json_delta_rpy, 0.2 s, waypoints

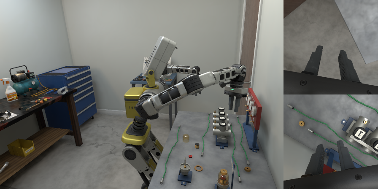R 519 -121 264, -7 -16 -98, -62 78 -8, 26. L 343 451 150, 11 11 -99, -74 -65 -15, 33. Base. Camera 307 -1204 725, -25 91 -32, 97 24 -7

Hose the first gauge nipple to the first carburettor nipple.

{"right": {"position": {"x": 10.3, "y": -12.5, "z": -17.1}, "rotation": {"roll": -1.8, "pitch": 1.7, "yaw": 7.5}}, "left": {"position": {"x": 23.5, "y": -5.1, "z": -22.1}, "rotation": {"roll": 3.0, "pitch": 0.4, "yaw": -8.5}}, "base": {"forward": -0.1, "left": 0.0, "turn_left": 0.0}}
